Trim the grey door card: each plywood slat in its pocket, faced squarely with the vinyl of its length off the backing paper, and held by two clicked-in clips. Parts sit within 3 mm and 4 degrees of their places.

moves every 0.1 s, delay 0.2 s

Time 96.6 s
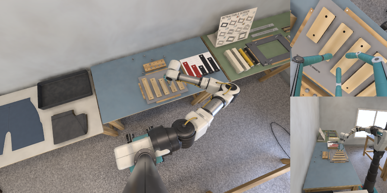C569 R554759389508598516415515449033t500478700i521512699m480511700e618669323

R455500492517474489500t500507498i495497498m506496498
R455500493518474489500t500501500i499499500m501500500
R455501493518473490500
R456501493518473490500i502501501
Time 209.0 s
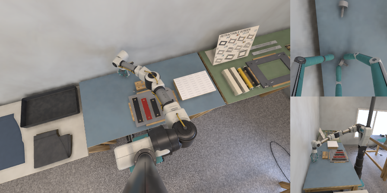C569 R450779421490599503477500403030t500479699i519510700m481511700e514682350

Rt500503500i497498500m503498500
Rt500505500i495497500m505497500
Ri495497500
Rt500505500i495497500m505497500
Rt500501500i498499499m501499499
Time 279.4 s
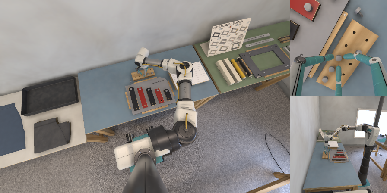C569 R499769417500600500471500596030t500479700i519511699m481511700e562666357

R502516499
R500514499
R500509499
hold
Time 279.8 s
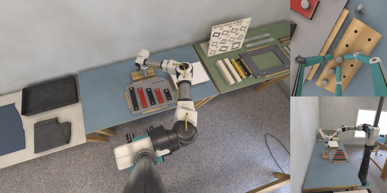C569 R499774417500600500472500596030t500479700i519511699m481511700e562669357

R500503498
hold
hold
Ri496498501m504498501
Ri491495501m509495501
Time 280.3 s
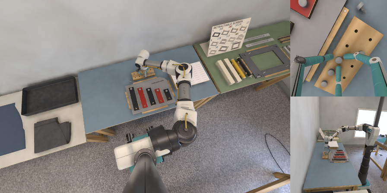C569 R499775418500600501472499596030t500478700i519510699m481510699e562669357

Rt500507498i493497498m507497498
Rt500511497i490495496m510495496
R500500498t500511498i493496497m508496497
R500493498t500508499i493496498m507496498
R500485498i491495497m508495497
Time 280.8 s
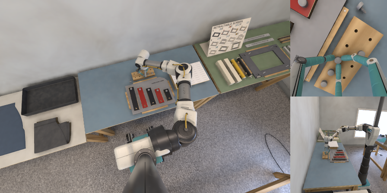C569 R499775418500600501472499596015t500484698i512507698m489507698e562669357

R499477499t500508497i490493496m510494496e503487502
R498475492t500509497i489492495m511493495
R496476482t500510497i487492495m512492495
R493483465t500511496i486491494m514491494
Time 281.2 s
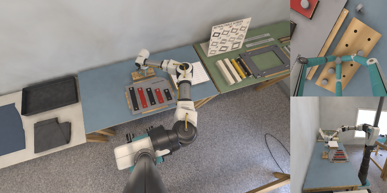C569 R499771417500600500472499596014t500486698i511507698m489507698e563666357

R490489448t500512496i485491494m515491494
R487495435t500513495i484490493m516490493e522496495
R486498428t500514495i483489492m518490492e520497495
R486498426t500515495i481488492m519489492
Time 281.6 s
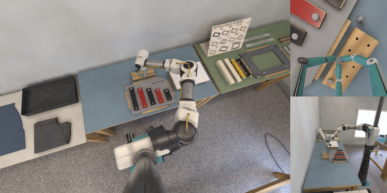C569 R497765406500600501472499596013t500486698i511507698m489507698e570663355

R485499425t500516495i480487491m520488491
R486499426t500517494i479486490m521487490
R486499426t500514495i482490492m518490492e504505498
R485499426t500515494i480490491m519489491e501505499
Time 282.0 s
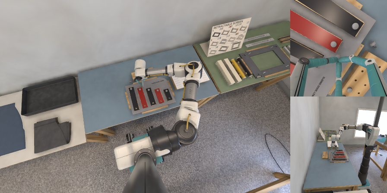C569 R492765382500600501472499596000t500494696i504502695m496502695e575663354

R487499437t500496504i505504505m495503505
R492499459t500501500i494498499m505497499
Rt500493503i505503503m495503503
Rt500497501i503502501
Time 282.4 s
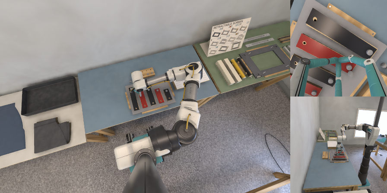C569 R487765360500600501472499596000t500493698i506503698m495503698e574665354

Rt500498502
hold
R497499504499505502500
R493499511496512505500
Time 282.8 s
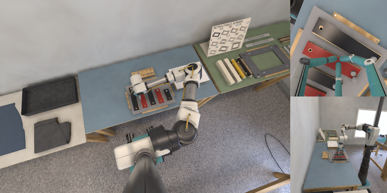C569 R487765357500600501472499596007t500489699i508505699m491505699e575665354

R488499520493521509500
R484499527490528513500
R481499532488532515500
R480499534488534516500
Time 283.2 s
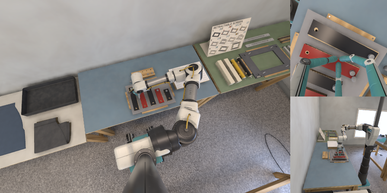C569 R483765362491599495491504600007t500490700i508505699m491505699e577667353

R479500534487535517500e512511493
R479500534487536517500
R479500534485535516500
R479501534481533514500
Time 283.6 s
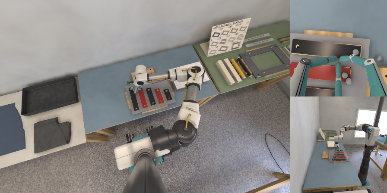C569 R476765372472595488524519595007t500490700i508505699m491505699e580671351

R479501535477530513500
R479501534475529512500
R478501534475529512500
R478501533475529512500
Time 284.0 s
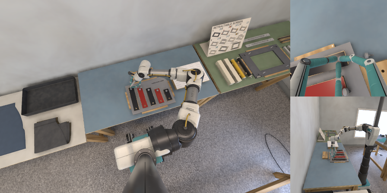C569 R467765385450584481553548570007t500490700i508505699m491505699e577677351

R479507532476528512500
R479515532477525511500
R481525528482519508500
R483533523488513505500
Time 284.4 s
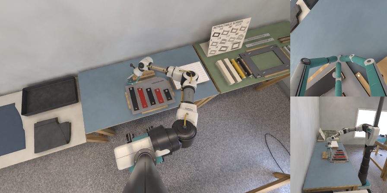C569 R459767396432570478562571534007t500490700i508505699m491505699e569685351

R488530514494507503500
R494522505
R498512501
R500507499e492501501
